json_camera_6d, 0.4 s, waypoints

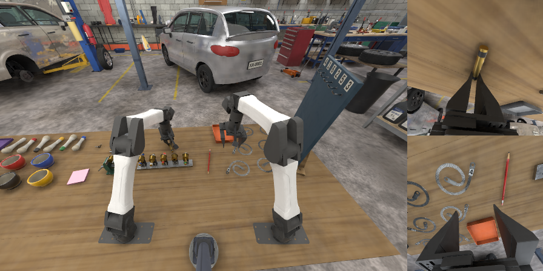R 141 54 706, -4 70 72, -100 -2 -3, 75. L -216 56 874, -13 51 85, -90 29 -31, 11. Camera 651, 0 -73 -68
{"right": {"position": [0.141, 0.054, 0.706], "rotation": [0.007, 0.717, -0.697, -0.999, -0.023, -0.034], "gripper": 0.075}, "left": {"position": [-0.216, 0.056, 0.874], "rotation": [0.408, 0.808, -0.425, -0.904, 0.293, -0.312], "gripper": 0.011}}

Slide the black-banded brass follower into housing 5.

{"right": {"position": [0.142, 0.054, 0.706], "rotation": [0.005, 0.717, -0.697, -0.999, -0.023, -0.030], "gripper": 0.075}, "left": {"position": [-0.189, 0.051, 0.833], "rotation": [0.248, 0.801, -0.546, -0.967, 0.172, -0.186], "gripper": 0.001}}
